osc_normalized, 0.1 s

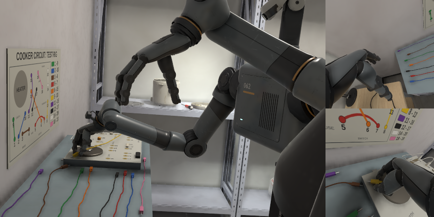R 593 -475 50, 30 12 -95, 34 -94 -2, 6, tips 17 30 124, 25 63 125, 6 44 75, -13 41 67. L 547 184 372, 0 0 -100, -100 0 0, 96, tips 17 13 122, 29 -106 123, 6 -107 125, -18 -107 121. Base. Camera 769 811 468, -37 -91 -17, -93 36 8

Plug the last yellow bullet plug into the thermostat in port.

[0.000, 0.000, 0.000, 0.000, 0.000, 0.000, 1.00, 0.000, 0.016, 0.000, -0.002, -0.019, 0.000, 0.000, 0.000, 0.000, 0.000, 0.000, 0.000, 0.000, 0.000, 0.000, 0.000, 0.000, 0.000, -1.00, 0.000, 0.000, 0.000, 0.000, 0.000, 0.000, 0.000, 0.000, 0.000, 0.000, 0.000, 0.000, 0.000, 0.000, 0.000]
